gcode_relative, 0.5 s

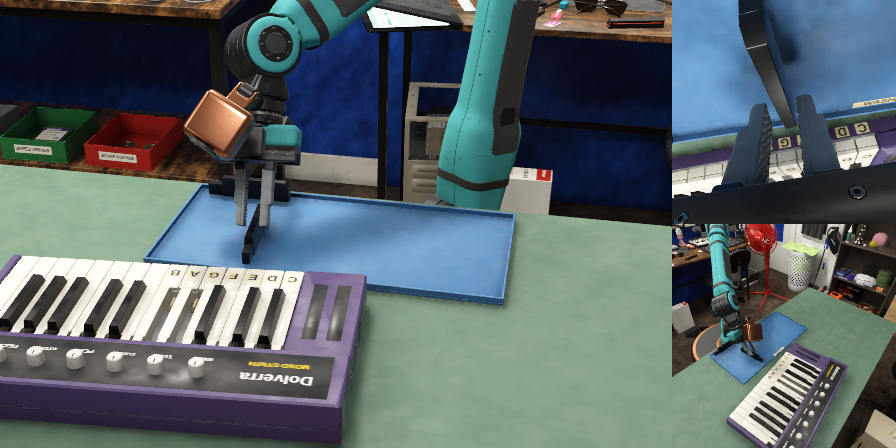R 528 -164 42, 52 13 -84, -24 97 0, 20. Camera 1556 345 660, -82 -31 -48, -35 94 -1

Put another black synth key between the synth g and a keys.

G91 G1 X0.6 Y0.8 Z-0.9 A0.4 B-0.2 C0.0 S0.0
